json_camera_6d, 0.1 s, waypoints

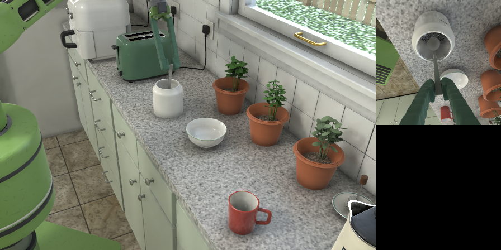R -65 -220 1353, 20 98 -3, 94 -18 30, 13. Camera 768, 1 -84 -54
{"arm": {"position": [-0.065, -0.220, 1.353], "rotation": [-0.291, 0.090, 0.953, 0.937, -0.177, 0.302], "gripper": 0.013}}

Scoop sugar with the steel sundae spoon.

{"arm": {"position": [-0.066, -0.193, 1.375], "rotation": [-0.282, 0.105, 0.954, 0.937, -0.185, 0.297], "gripper": 0.000}}
